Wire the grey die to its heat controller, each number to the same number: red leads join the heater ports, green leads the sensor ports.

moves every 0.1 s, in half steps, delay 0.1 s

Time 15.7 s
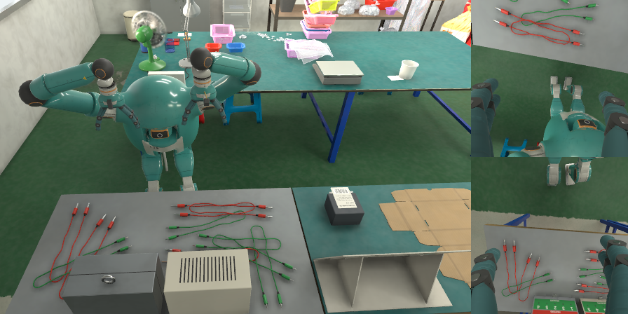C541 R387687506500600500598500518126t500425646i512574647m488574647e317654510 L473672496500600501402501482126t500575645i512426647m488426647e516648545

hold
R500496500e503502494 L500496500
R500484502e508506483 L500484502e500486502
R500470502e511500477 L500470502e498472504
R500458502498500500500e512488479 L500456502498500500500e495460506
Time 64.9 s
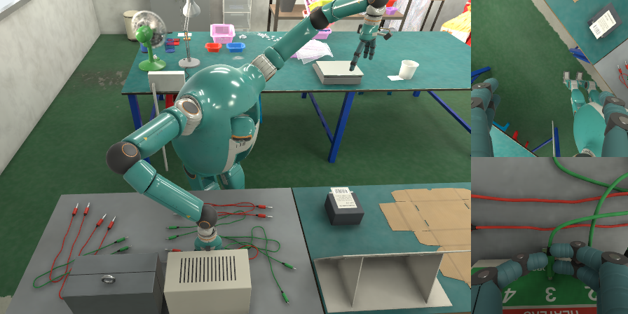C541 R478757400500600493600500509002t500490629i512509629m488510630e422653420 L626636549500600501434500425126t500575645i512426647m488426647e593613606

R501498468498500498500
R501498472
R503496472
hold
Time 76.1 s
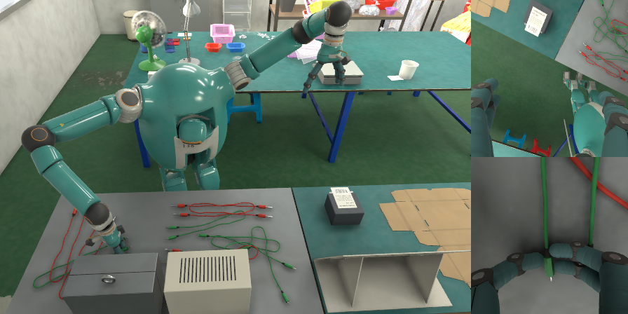C541 R396767419510599506455499589009t500485629i512508629m488513631e345662451 L577636499500600501410500456126t500575645i512426647m488426647e569613564

Rt500518488i500489493m500485491
R502504498t500525481i500482487m500479486
R502496500t500523483
R500486500i500482489m500480487
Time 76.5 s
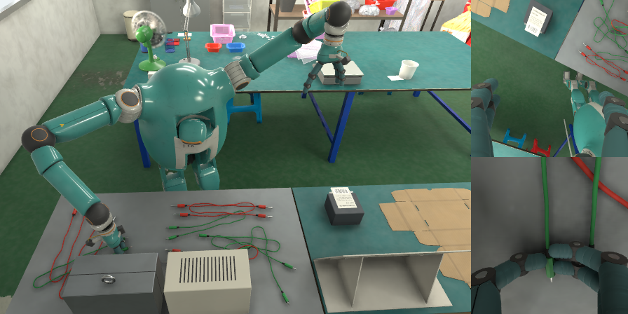C541 R396767419510599506455500589003t500489627i512507628m488511630e345662451 L577636499500600501410500456126t500575645i512426647m488426647e569613564

R500468500m500480488
R500454500t500519486i500483491m500482490
R500460500t500517488i500485492m500484491
R500474500
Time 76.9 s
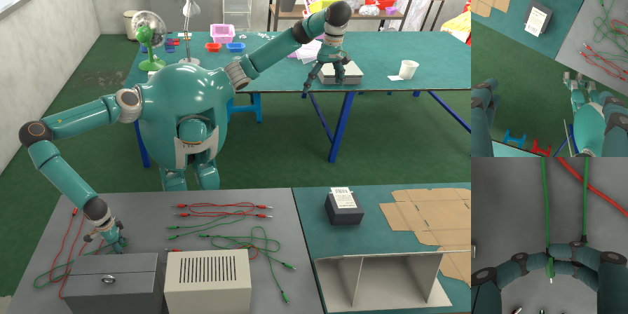C541 R396761419510599506455500589002t500489628i512507629m488510630e343659453 L577636499500600501410500456126t500575645i512426647m488426647e569613564

R500488500i500485491
hold
hold
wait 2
R500484502e498486504
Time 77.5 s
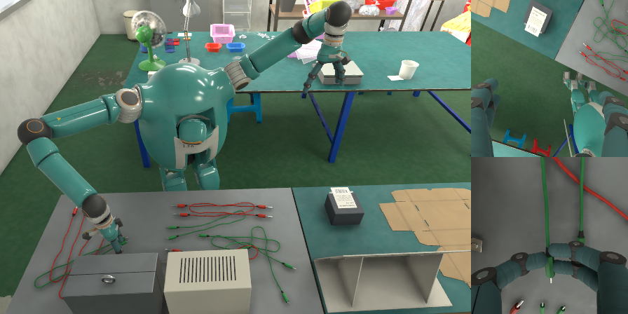C541 R396757419511599506455500589003t500489629i512507630m488510630e343657454 L577636499500600501410500456126t500575645i512426647m488426647e569613564

R500466500e493478511
R500452498500506500500e489476515
R498454500500514502500
R501472494500534500500
